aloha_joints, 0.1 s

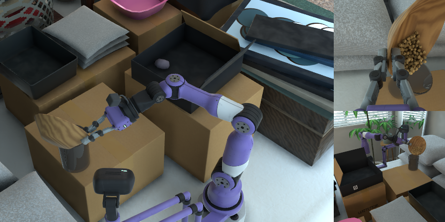R joints -21 -12 103 -51 22 161, 237 294 382, 28 88 -38, 94 -18 29, 5. Camera -522 766 1383, 49 -49 -72, -69 -73 3
[-0.359, -0.216, 1.796, -0.896, 0.381, 2.813, 0.07]

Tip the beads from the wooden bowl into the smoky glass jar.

[-0.287, -0.210, 1.847, -0.977, 0.286, 2.828, 0.00]
